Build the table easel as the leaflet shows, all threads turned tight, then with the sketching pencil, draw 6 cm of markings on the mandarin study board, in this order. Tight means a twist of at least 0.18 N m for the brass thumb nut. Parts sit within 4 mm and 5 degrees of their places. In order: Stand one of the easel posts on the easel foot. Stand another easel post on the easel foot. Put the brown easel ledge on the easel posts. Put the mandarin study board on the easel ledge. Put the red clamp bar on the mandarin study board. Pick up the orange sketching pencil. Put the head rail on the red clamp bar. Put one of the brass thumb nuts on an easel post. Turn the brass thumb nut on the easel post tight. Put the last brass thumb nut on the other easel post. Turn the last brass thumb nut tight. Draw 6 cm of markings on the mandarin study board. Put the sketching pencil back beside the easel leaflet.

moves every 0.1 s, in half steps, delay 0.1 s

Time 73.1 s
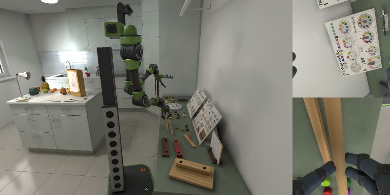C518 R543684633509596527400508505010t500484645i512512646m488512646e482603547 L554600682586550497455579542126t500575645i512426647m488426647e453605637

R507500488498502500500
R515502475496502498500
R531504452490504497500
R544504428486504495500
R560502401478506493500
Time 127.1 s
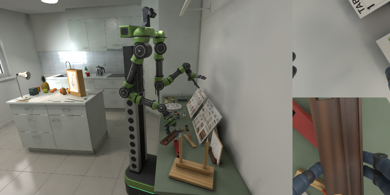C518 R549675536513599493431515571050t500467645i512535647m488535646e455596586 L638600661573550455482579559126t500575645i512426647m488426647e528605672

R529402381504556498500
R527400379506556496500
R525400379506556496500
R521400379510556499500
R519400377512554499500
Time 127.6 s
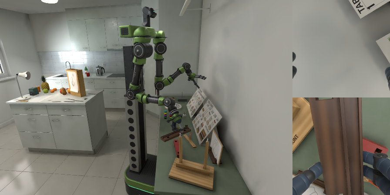C518 R555656512513599492465512593050t500467645i512535647m488535646e474603583 L639600661573550455482579559126t500575645i512426647m488426647e528605672

R517398377516554501500
R517398375518552503500
R517398377522552505500
R517398377526552505500
R517398377528550506500
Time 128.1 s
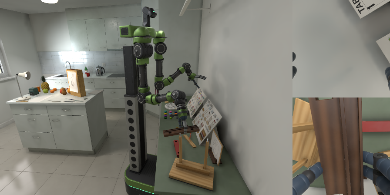C518 R558638489511599499498501600050t500467645i512535647m488535646e494605567 L639600660573550455482579559126t500575645i512426647m488426647e528605672

R515400381530548508500
R512410392528544508500
R509420410524538507500
R506440434518528505500
R503456454512520503500
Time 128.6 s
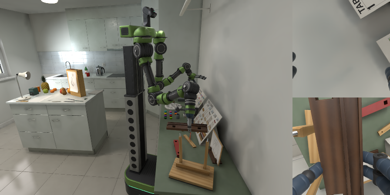C518 R561619466509598516531482593050t500467645i512535647m488535646e515596537 L639600660573550455482579559126t500575645i512426647m488426647e528605672

R501474476
hold
hold
hold
hold
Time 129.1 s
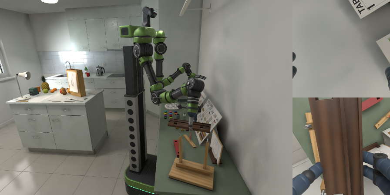C518 R562614460509597521540477589050t500467645i512535647m488535646e519591529 L638600660573550455482579559126t500575645i512426647m488426647e528605672

hold
R498496502
hold
R496494504
hold
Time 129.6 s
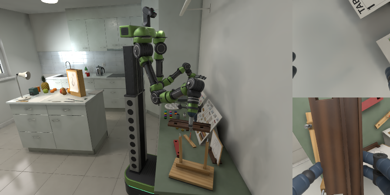C518 R562614459509597520540478589050t500467645i512535647m488535646e519591529 L638600660573550455482579559126t500575645i512426647m488426647e528605672

hold
hold
hold
Rt500530491i500472492
hold
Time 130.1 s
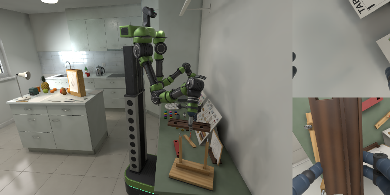C518 R562613460509597520540478589050t500467645i512535647m488535646e519591529 L638600660573550455482579559126t500575645i512426647m488426647e528605672

hold
hold
hold
R502500496
R505502484502500500500
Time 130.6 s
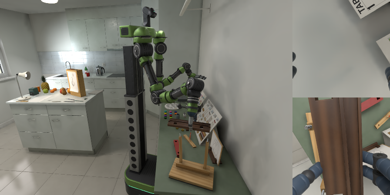C518 R562613460509597520540478589050t500467645i512534647m488534646e519591529 L638600660573550455482579559126t500575645i512426647m488426647e528605672

R512508469
R517512453502500500500
R519516449502500500500
R519518449502500500500
R516524465
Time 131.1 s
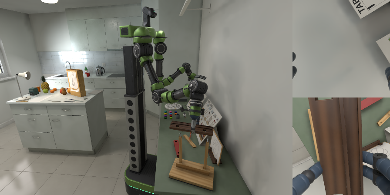C518 R565616452509597522539476589050t500467645i512534647m488534646e522586522 L638600660573550455482579559126t500575645i512426647m488426647e528605672

R511530481
R506534496
R504538506
R501540510
R501538512500500500500
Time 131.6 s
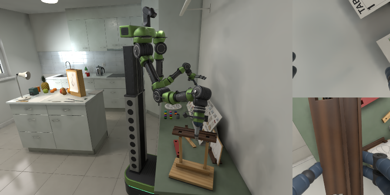C518 R567623448509597523539476589050t500467645i512534647m488534646e523586522 L638600660573550455482579559126t500575645i512426647m488426647e528605672

R501530510
R502522508
hold
hold
hold
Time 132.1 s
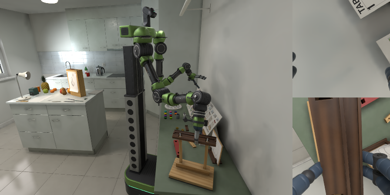C518 R568629449509597523539476589050t500467645i512534647m488534646e522587523 L638600660573550455482579559126t500575645i512426647m488426647e528605672

hold
hold
R500510506
R502528508
R503558514
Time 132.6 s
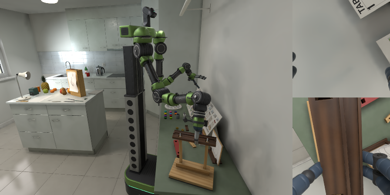C518 R568630450509597523539476589050t500467645i512534647m488534646e522587523 L638600660573550455482579559126t500575645i512426647m488426647e528605672

R507580520
R509600525
R509610527
R509616527
R509616527
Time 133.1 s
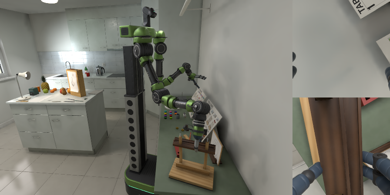C518 R570649454508597523539475589050t500467645i512534647m488534646e521589527 L638600660573550455482579559126t500575645i512426647m488426647e528605672

R508614529
R508614529
R509604527
R507590522
R505568516
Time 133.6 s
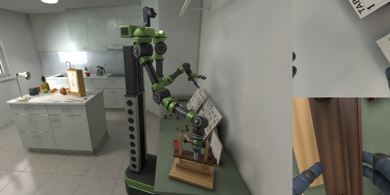C518 R572673459508597523539475588050t500467645i512534647m488534646e524588527 L638600660573550455482579559126t500575645i512426647m488426647e528605672

R503548514
R502528508
R500516506
hold
R498502504
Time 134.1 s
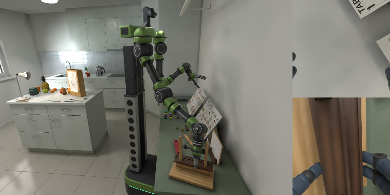C518 R573682460509597523539475589050t500467645i512534647m488534646e526586525 L638600660573550455482579559126t500575645i512426647m488426647e528605672

hold
hold
hold
hold
hold
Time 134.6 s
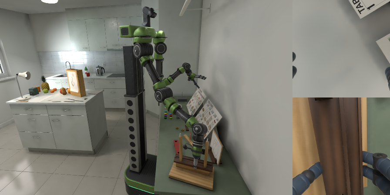C518 R573682460509597523539476589050t500467645i512534647m488534646e526586525 L638600660573550455482579559126t500575645i512426647m488426647e528605672

Rt500516497i500486497m500486497
Rt500501500i500499500m500499500
Rt500498500i500501500m500501500
Rt500497500i500503500m500503500
Rt500497500i500503500m500503500
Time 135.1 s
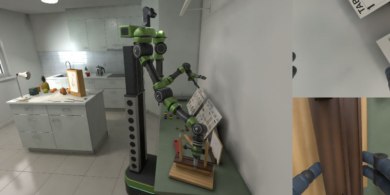C518 R573682461509597523540476589054t500465645i512536647m488536647e526586525 L638600660573550455482579559126t500575645i512426647m488426647e528605672

Rt500492500i500508500m500508500
Rt500492500i500507500m500507500
Rm500505500
hold
hold
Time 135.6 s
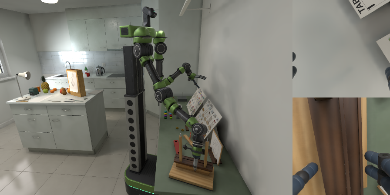C518 R573682461509597523539476589069t500456645i512543647m488543646e526586525 L638600660573550455482579559126t500575645i512426647m488426647e528605672

R500492500
R498484498
R496468496
R494448498
R500430506
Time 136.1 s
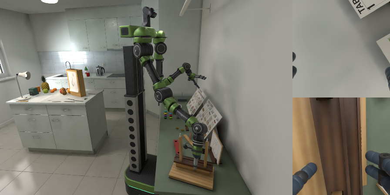C518 R573680460509597523539476589071t500455645i512543647m488543646e526587525 L639600660573550455482579559126t500575645i512426647m488426647e528605672

R507418522
R516412541
R523408557
R523416559
R519432551
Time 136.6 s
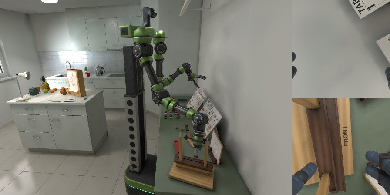C518 R575662466509597522540476589071t500455645i512544647m488543646e521594535 L638600660573550455482579559126t500575645i512426647m488426647e528605672

R512456535
R507476518
hold
hold
hold
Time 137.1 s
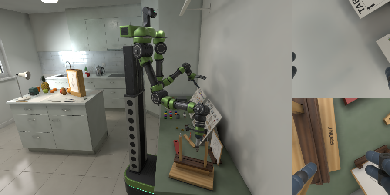C518 R577655471509597523540476589071t500455645i512544647m488543646e521595538 L638600660573550455482579559126t500575645i512426647m488426647e528605672

hold
hold
hold
hold
hold
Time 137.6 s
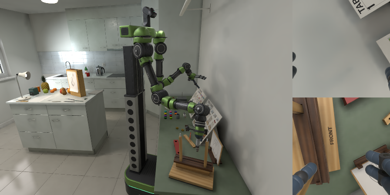C518 R577655471509597523539476589071t500455645i512544647m488543646e521595538 L638600660573550455482579559126t500575645i512426647m488426647e528605672

hold
hold
hold
hold
hold
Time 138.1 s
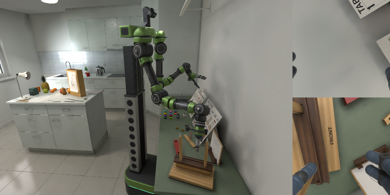C518 R578655471509597523539476589071t500455645i512544647m488543646e521595538 L638600660573550455482579559126t500575645i512426647m488426647e528605672

hold
hold
hold
hold
hold
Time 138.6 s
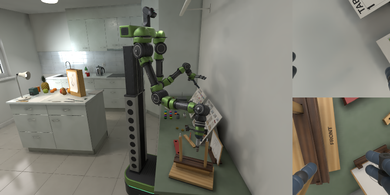C518 R578655471509597523539476589071t500455645i512544647m488543646e521595538 L638600660573550455482579559126t500575645i512426647m488426647e528605672

hold
hold
hold
hold
hold
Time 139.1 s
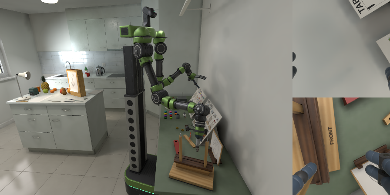C518 R578655471509597523539476589071t500455645i512544647m488543646e521595538 L638600660573550455482579559126t500575645i512426647m488426647e528605672

hold
R500498504500506498500t500509501i500492500m500491500
R502498506500514496500t500513501i500488500m500488500
R507498510502528494500i500488500m500488500
R511498515503540490500t500512500i500488500m500488500
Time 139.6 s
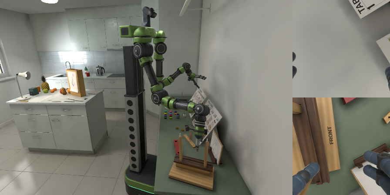C518 R578655472510597523542475587059t500461646i512538647m488537647e520595538 L638600660573550455482579559126t500575645i512426647m488426647e528605672

R517498519505554486500t500513500i500488500m500488500
R519498521505566484500t500508500i500492500m500492500
R521498523507572484500t500509497i500493498m500494498
R523498521507576484500t500503500i500497500m500497500
R525496521507578484500t500509498i500494499m500494499
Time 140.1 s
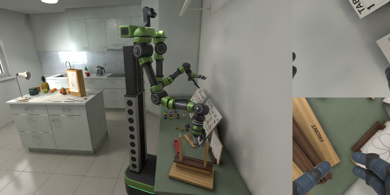C518 R582655475529594517572467561027t500478645i512523646m488522646e519596540 L638600660573550455482579559126t500575645i512426647m488426647e528605672

R525496521507578484500t500517494i500487497m500487497
R527496524509578482500t500502500i500498500m500499500
R527496524511578483500t500494502m500502501
R527496524511578483500
R527496524513578483500i500503501
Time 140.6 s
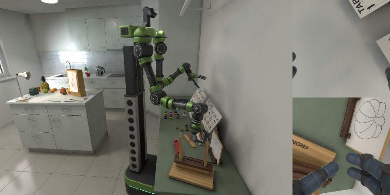C518 R588655479544590503588456518015t500485644i512517645m488517645e518597542 L638600660573550455482579559126t500575645i512426647m488426647e528605672

R527496526513578483500
R527494526515576483500
R525494525517576485500
R525494523519576485500
R525494523519576485500
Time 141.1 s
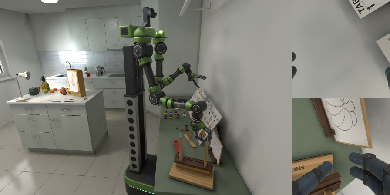C518 R594654483551585484577447465023t500479646i512520646m488520646e516599546 L638600660573550455482579559126t500575645i512426647m488426647e528605672

R525494523521576483500
R523492523521576483500
R523492521521576483500
R525492521521576483500
R527490522523576483500
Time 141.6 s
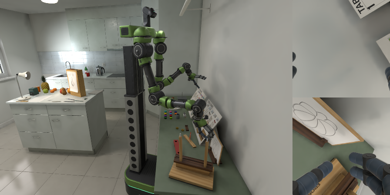C518 R600653488547582468540448425023t500479646i512520646m488520646e515600549 L639600660573550455482579559126t500575645i512426647m488426647e528605672

R527490520523576481500
R529488522523574481500
R529490522523574481500
R529490522523574481500
R529490522523574481500
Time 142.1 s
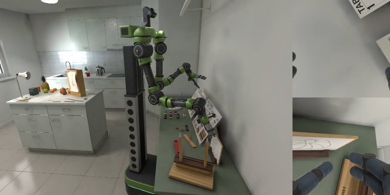C518 R606651492536583458482462409023t500479646i512520646m488520646e514601552 L639600660573550455482579559126t500575645i512426647m488426647e528605672

R529490520523574481500
R529490520525574481500
R527492518525576483500
R527494518525574483500
R525498517525574483500
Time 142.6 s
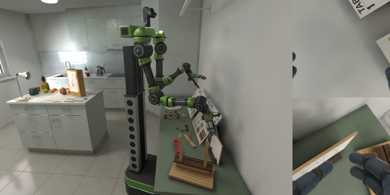C518 R612649495524587457438479425023t500479646i512520646m488520646e515601554 L639600660573550455482579559126t500575645i512426647m488426647e528605672

R525500519527574483500
R523500517527574483500
R525500517527572483500
R525500515527570481500
R527500514525564483500
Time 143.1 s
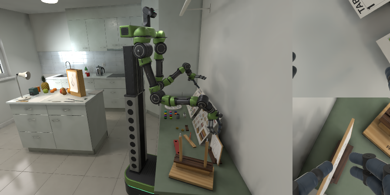C518 R617650499512593464406499465023t500479646i512520646m488520646e518600554 L639600661573550455482579559126t500575645i512426647m488426647e528605672

R525498511521554483500
R520498509515540487500
R514498507511528491500
R506498504506516494500
hold
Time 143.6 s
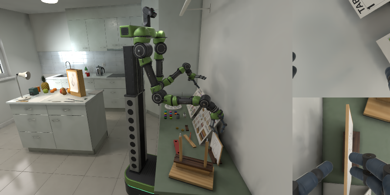C518 R622650501510596474401511503023t500479646i512520646m488520646e521599554 L639600661573550455482579559126t500575645i512426647m488426647e528605672

hold
hold
hold
hold
hold
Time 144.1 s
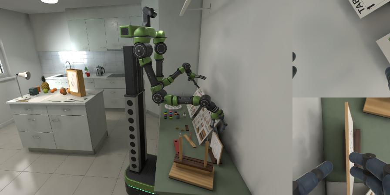C518 R622650501510596475401512505023t500479646i512520646m488520646e521599554 L638600661573550455482579559126t500575645i512426647m488426647e528605672

R498500498
hold
hold
hold
hold
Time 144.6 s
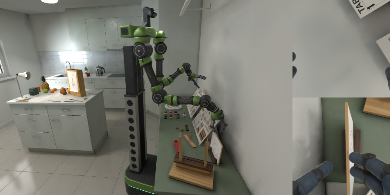C518 R622650501510596475401512505023t500479646i512520646m488520646e521599554 L639600661573550455482579559126t500575645i512426647m488426647e528605672

hold
hold
hold
hold
hold
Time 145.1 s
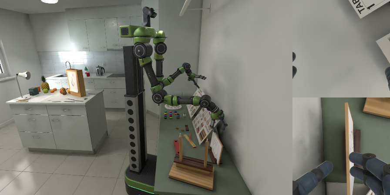C518 R622650501510596475401512505023t500479646i512520646m488520646e521599554 L639600661573550455482579559126t500575645i512426647m488426647e528605672

hold
hold
hold
hold
hold
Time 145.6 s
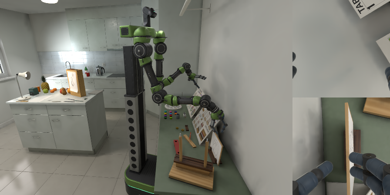C518 R622650501510596475401512505023t500479646i512520646m488520646e521599554 L639600661573550455482579559126t500575645i512426647m488426647e528605672

hold
hold
hold
hold
hold
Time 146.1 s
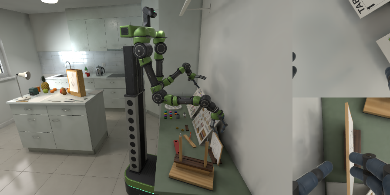C518 R622650501510596475401512505023t500479646i512520646m488520646e521599554 L639600661573550455482579559126t500575645i512426647m488426647e528605672

hold
hold
hold
R496508502500504506500
R494516502499506514500
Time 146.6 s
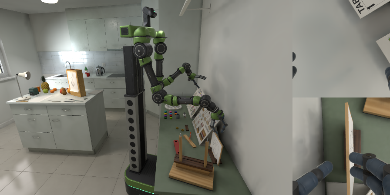C518 R622650501510596475401512505023t500479646i512520646m488520646e521599554 L639600661573550455482579559126t500575645i512426647m488426647e528605672

R492530502501508524500
R492540502500510528500
R494546502501508524500
R494546502499506516500
R496544500
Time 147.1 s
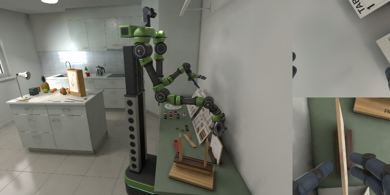C518 R621657501494597475401496511023t500479646i512520646m488520646e529596552 L639600660573550455482579559126t500575645i512426647m488426647e528605672

R496540502500502504500
R498532500
R498522502
R498512502
R498506502
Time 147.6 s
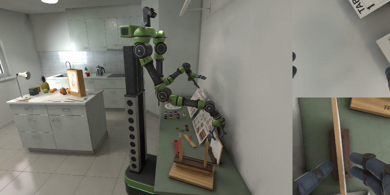C518 R621664501491596475401494512023t500479646i512520646m488520646e530595552 L638600661573550455482579559126t500575645i512426647m488426647e528605672

hold
hold
hold
hold
hold
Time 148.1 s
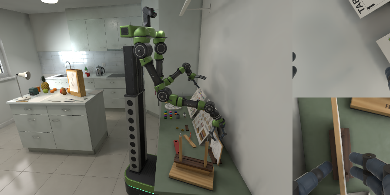C518 R621665501491596475401494512023t500479646i512520646m488520646e530595552 L639600661573550455482579559126t500575645i512426647m488426647e528605672

hold
hold
hold
hold
hold
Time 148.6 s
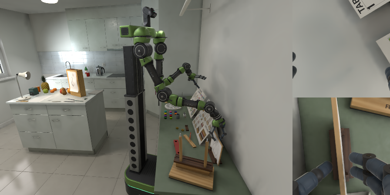C518 R621665501491596475401494512023t500479646i512520646m488520646e530595552 L639600661573550455482579559126t500575645i512426647m488426647e528605672

hold
hold
Rt500504500i500496500m500497500
Rt500505500m500496500
Rt500505500i500496500m500496500
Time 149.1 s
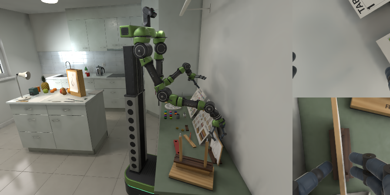C518 R621665501491596475401494512021t500480646i512518646m488519646e530595552 L639600661573550455482579559126t500575645i512426647m488426647e528605672

Rt500505500i500495500m500496500
Rt500505500m500496500
Rt500505500i500495500m500496500
Rt500505500i500495500m500496500
Rt500505500i500495500m500496500
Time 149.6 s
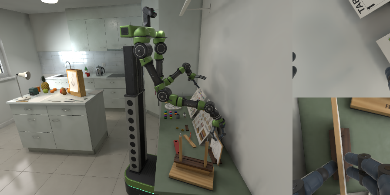C518 R621665501491596475401494512007t500488646i512512646m488513646e530595552 L639600661573550455482579559126t500575645i512426647m488426647e528605672

Rt500505500i500495500m500496500
Rt500501500i500500499m500495500
Rt500506497i500495498m500497498
Rt500517491i500486494m500488495
Rt500528483i500478490m500481490
